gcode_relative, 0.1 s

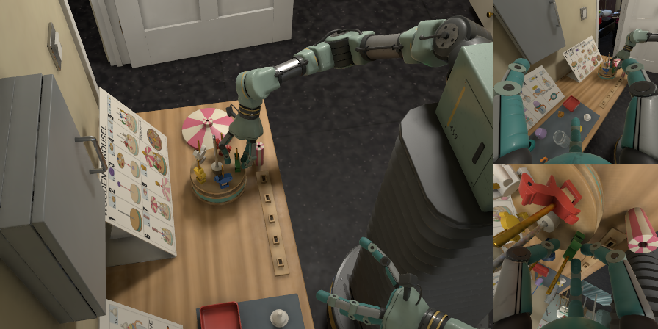R 538 -291 105, 22 36 -91, -97 16 -17, 31, tips 0 -36 147, 15 9 147, -15 9 146. L 424 250 451, 67 -70 -25, -61 -71 34, 142, tips 0 82 147, 71 -41 147, -71 -41 147. Base. Camera 649 609 1406, -8 -56 -82, -99 17 -2

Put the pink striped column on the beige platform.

T1 G91 G1 X-1.9 Y0.2 Z16.6 A0.0 B0.0 C0.0 S46.4
T1 M100 (thumb) 0.0 1.2 0.0
T1 M100 (index) 15.3 9.5 0.0
T1 M100 (middle) -15.8 9.5 1.0
